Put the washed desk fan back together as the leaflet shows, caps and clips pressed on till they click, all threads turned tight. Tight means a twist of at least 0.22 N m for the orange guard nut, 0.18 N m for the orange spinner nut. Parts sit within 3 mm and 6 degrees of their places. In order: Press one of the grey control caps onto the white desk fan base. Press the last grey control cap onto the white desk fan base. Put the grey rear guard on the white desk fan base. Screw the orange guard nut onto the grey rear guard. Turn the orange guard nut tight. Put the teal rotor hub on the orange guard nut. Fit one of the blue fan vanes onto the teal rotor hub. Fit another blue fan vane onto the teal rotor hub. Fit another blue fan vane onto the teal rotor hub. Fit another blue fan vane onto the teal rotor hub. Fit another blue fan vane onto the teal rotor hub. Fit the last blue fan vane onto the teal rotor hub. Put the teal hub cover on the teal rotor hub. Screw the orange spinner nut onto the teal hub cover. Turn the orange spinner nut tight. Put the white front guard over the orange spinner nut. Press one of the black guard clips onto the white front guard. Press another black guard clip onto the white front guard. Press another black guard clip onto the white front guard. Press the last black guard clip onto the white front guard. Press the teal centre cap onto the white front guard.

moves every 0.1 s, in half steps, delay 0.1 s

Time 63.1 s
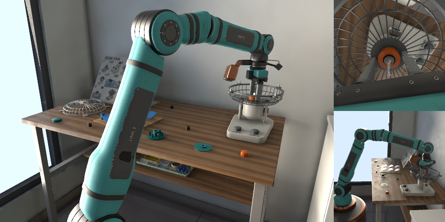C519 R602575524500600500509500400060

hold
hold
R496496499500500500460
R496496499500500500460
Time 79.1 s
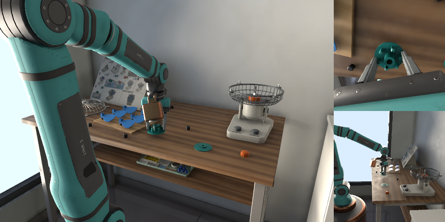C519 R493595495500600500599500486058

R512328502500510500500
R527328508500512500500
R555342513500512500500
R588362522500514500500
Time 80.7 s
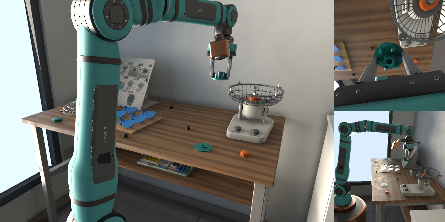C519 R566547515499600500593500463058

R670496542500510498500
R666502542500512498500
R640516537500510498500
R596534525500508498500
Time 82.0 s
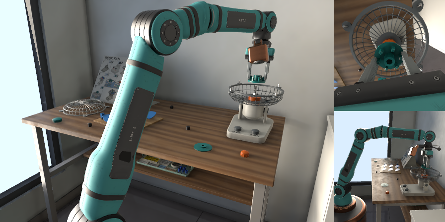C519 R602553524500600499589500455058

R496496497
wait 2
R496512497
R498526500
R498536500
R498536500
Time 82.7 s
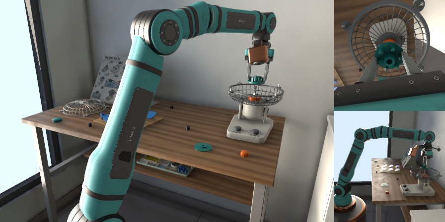C519 R602556525500600499589500455058

R498538498
R498540498
R498540498
R498536498
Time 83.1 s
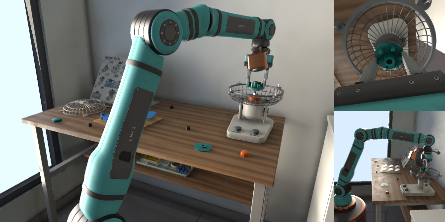C519 R602562524500600499589500455058

R498530498
R498526498
R498518498
hold
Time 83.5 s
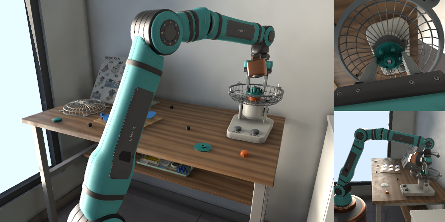C519 R602567525500600500589500455058

hold
hold
hold
R496496497500500500510
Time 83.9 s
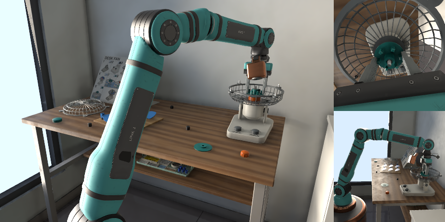C519 R602569525500600500589500455058

R496496497500500500508
hold
hold
R498486500
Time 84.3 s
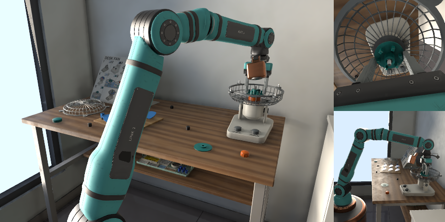C519 R602569524500600500589500455066

R498462500
R496436499500498500500
R490414501502492500500
R461412507502482500500
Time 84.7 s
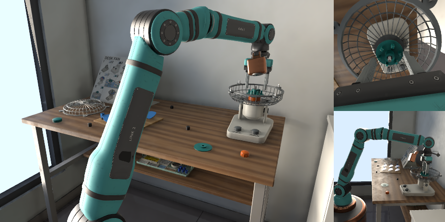C519 R602561525500600500590500456066

R415424517502470498500
R371448528502460498500
R342472534502456498500
R332490536502456500500
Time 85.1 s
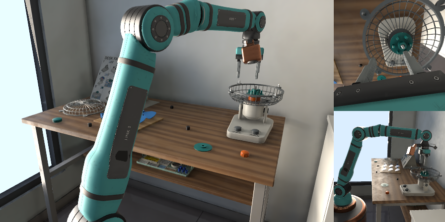C519 R586552528500600501596500473066

R328502536502458500500
R328506538502460500500
R326508536502460500500
R328508538502460500500
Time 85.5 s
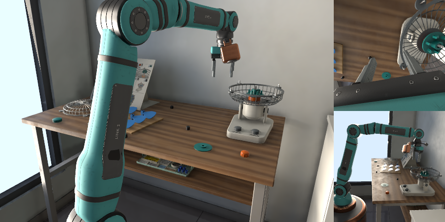C519 R559553535501600502600499495066

R326510538502458500500
R326510538502458502500
R326510538502460502500
R328508536502460502500
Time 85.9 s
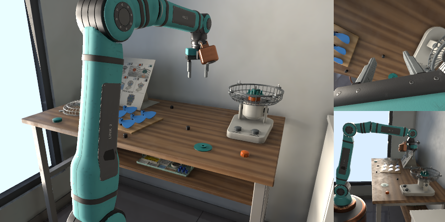C519 R529555542500600502598500520066

R328508536502460502500
R326510536502458502500
R326510538504458503500
R328518538504458503500
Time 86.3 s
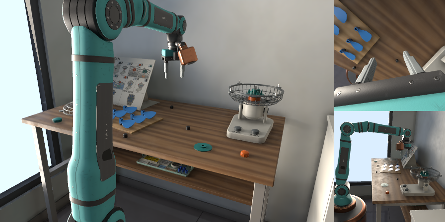C519 R505557547499600503592500539066

R332528538504456503500
R344554534502452502500
R365586529502450502500
R400620521502450502500
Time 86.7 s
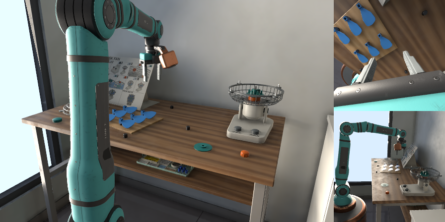C519 R481564553498600503579500561066

R440644512502454502500
R473642505502462502500
R492622499502472502500
R498586498502482502500
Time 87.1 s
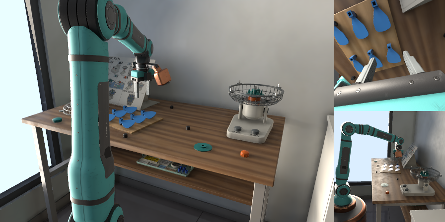C519 R473586554496600503563500577066

hold
R500520498
R500504498
hold
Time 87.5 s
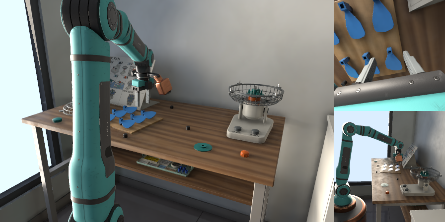C519 R473592554495600504560500580066

hold
hold
hold
hold
R502498498
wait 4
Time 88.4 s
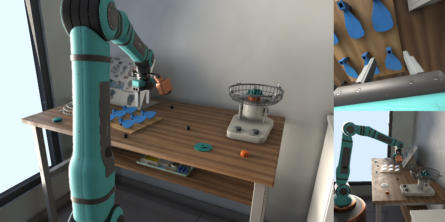C519 R473592554495600504560500580066

R500516500500498500460
R502534500498498500460
R502546500498498500469
R500546500
R500530498
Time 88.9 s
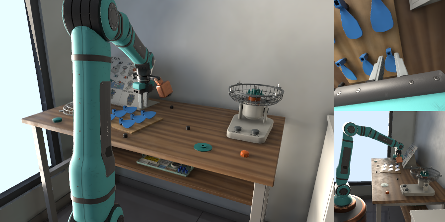C519 R474597554495600503560501580025

hold
R500504498
hold
hold
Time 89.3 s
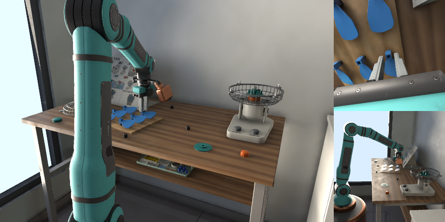C519 R474600554495600503560501580025

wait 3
R498498498500500500476
hold
hold
R500496498
hold
hold
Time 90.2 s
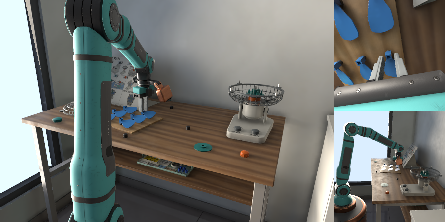C519 R474600554495600503559501580014

hold
hold
R500498500499500496500
R500496500495500491500
R500492500493500489500
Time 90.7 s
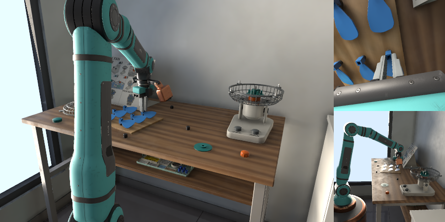C519 R474600554498600501560501580013

R498484500
R498474500
R498464498
R500452498
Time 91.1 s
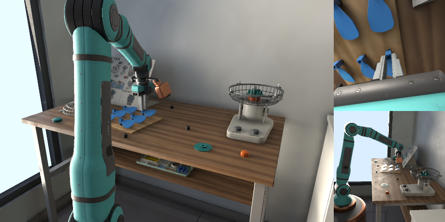C519 R473597555500600500560500580013

R500438498500498500500
R500412498
R500378498500496500500
R509352495500496500500
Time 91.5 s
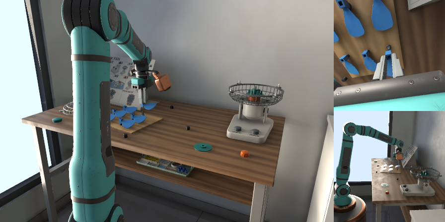C519 R474582555500600500558500581013

R523336493500494500500
R550342486
R581358478500494500500
R615388471
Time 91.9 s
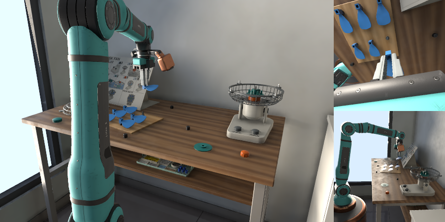C519 R480561553500600500556500583013

R640418462500494500500
R657448458
R665470455500496500500
R671484456500496500500
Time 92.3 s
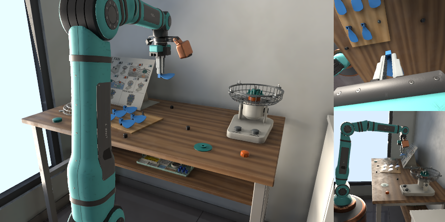C519 R502550547499600500554500584013

R673490456498496498500
R673492456498496498500
R671492454498496498500
R671492454500496498500
